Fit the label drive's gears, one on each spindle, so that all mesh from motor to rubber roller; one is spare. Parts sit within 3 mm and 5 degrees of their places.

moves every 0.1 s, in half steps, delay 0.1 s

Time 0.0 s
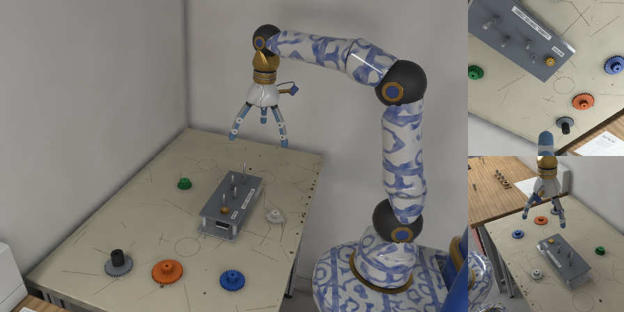C531 R522618478500600500482500402142t500418647i571541647m429541647e585563428

hold
B504501500
B512503500
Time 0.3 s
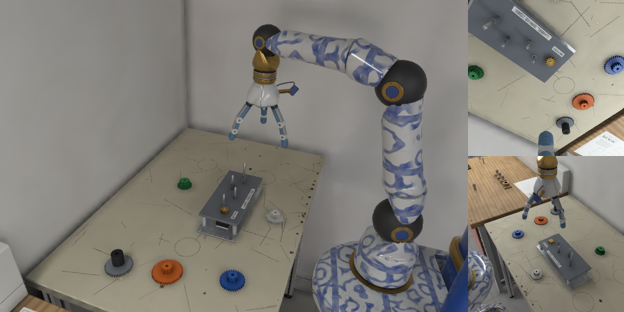C531 R522618478500600500482500402142t500418647i571541647m429541647e585563428

B522506500
B527508500
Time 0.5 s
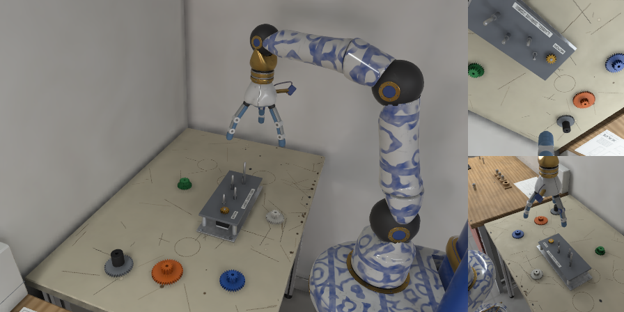C531 R517618478500600500482500402142t500418647i571541647m429541647e581563427

B525507500
B516504500
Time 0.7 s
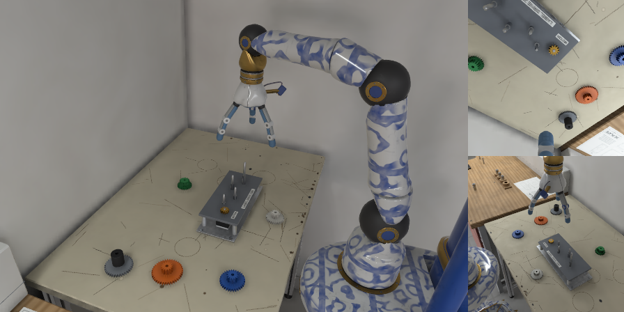C531 R510619477500600500482500402142t500418647i571541647m429541647e575563427

hold
hold
